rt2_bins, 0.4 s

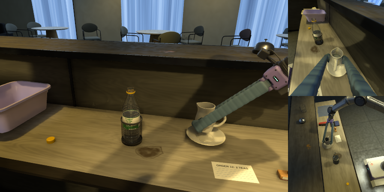R 898 -270 839, 30 60 -74, 89 -45 0, 73. Camera 185 -188 1219, 90 20 -39, 22 -98 1

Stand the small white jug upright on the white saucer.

0 134 117 121 136 123 119 169
